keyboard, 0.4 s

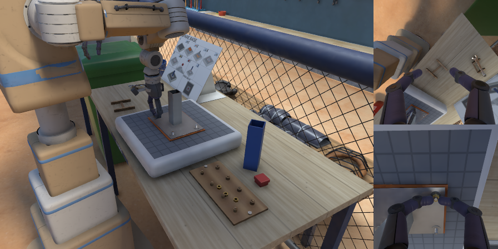R -128 519 975, 1 100 0, -46 0 89, 7, tips 0 -12 131, 0 12 131. L -432 348 1264, 0 100 -1, 31 0 95, 57, tips 0 37 146, 0 -36 146. Base. Camera 599, 0 50 87, 100 1 0

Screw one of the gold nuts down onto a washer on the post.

R> e32 x7 thumb 0 2 -3 index 0 -5 -4
